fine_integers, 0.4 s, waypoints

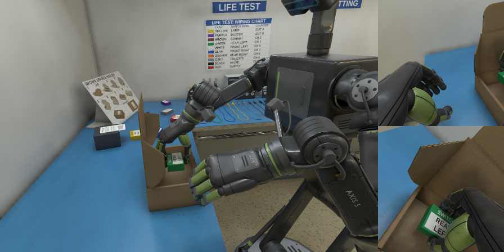R 503 16 1017, 0 0 -100, 99 -11 0, 46, tips 15 15 124, 21 76 125, 4 76 125, -13 76 122, -28 74 109. L 472 231 1077, 22 -50 -84, -97 1 -26, 30, tips 15 -24 124, 21 -70 126, 4 -69 125, -13 -69 121, -27 -72 109. Base. Camera 604 586 1365, -24 -90 -38, -96 27 -4
50330,1650,101710,-23409,-20948,-14,4580,1523,1526,12449,2058,7605,12538,408,7606,12539,-1275,7558,12175,-2797,7443,10928,47183,23086,107698,19257,-20878,8001,3019,1459,-2422,12408,2123,-6956,12571,368,-6927,12481,-1259,-6924,12104,-2731,-7184,10918,0,0,0

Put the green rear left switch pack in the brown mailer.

50411,1763,100794,-23407,-20949,-12,3100,1412,2229,12348,2058,7181,12530,411,7409,12506,-1175,7459,12176,-2821,7451,10926,47190,23103,107700,19264,-20885,7980,3048,1471,-2410,12408,2118,-6899,12600,365,-6877,12497,-1259,-6901,12100,-2734,-7167,10918,-2,4,-2
